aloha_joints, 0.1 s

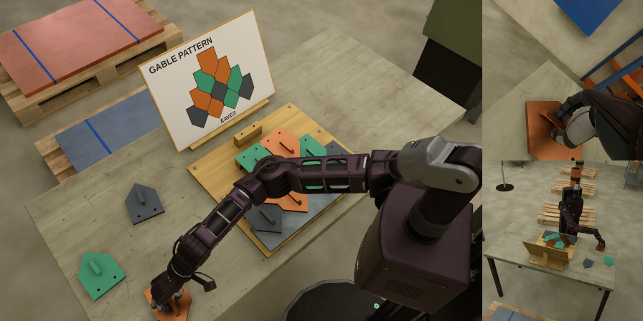R joints 72 -3 -88 68 59 -51 22, 525 203 22, 1 0 -100, 59 81 0, 19, tips 13 24 104, 20 55 105, 5 56 105, -9 34 55, -18 33 50. Torso joints 626. Base. Camera 234 417 1055, 22 -54 -81, -94 -35 -2
[1.264, -0.047, -1.528, 1.179, 1.035, -0.891, 0.378, 0.24, 0.013, 0.024, 0.104, 0.020, 0.055, 0.105, 0.005, 0.056, 0.105, -0.009, 0.034, 0.055, -0.018, 0.033, 0.050, 0.626, 0.000, 0.000, 0.000]

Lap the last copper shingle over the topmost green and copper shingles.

[1.257, -0.048, -1.530, 1.172, 1.031, -0.883, 0.374, 0.19, 0.013, 0.025, 0.103, 0.020, 0.055, 0.105, 0.005, 0.056, 0.105, -0.009, 0.034, 0.055, -0.018, 0.033, 0.050, 0.626, 0.000, 0.000, 0.000]
